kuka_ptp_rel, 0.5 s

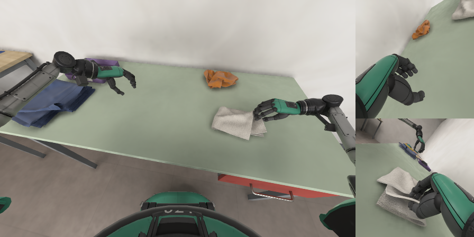R joints 29 49 -4 60 113 -97 -95, 468 -384 844, 10 49 -87, 18 85 50, 10, tips 15 36 123, 22 59 126, 5 62 125, -13 65 123, -30 67 110. L joints 54 57 -42 88 100 -57 -42, 578 235 929, 14 -21 -97, -56 79 -25, 47, tips 15 -16 124, 21 -78 126, 4 -78 125, -12 -79 121, -28 -80 109. Torso joints 244. Base. Head 0 46. Camera 133 0 1288, 60 0 -80, 0 -100 0

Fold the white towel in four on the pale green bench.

R: PTP_REL {A1 0.64, A2 0.47, A3 0.15, A4 -0.85, A5 0.10, A6 -0.92, A7 -0.11}
R: GRIP(42.5)
R: SET_thumb({thumb_x 0.0, thumb_y -2.5, thumb_z -0.1})
R: SET_index({index_x -0.9, index_y 1.7, index_z -0.8})
R: SET_middle({middle_x -0.5, middle_y 3.8, middle_z -0.7})
R: SET_ring({ring_x 1.3, ring_y 4.1, ring_z -1.1})
R: SET_little({little_x 2.2, little_y 2.8, little_z -0.8})
L: GRIP(46.7)
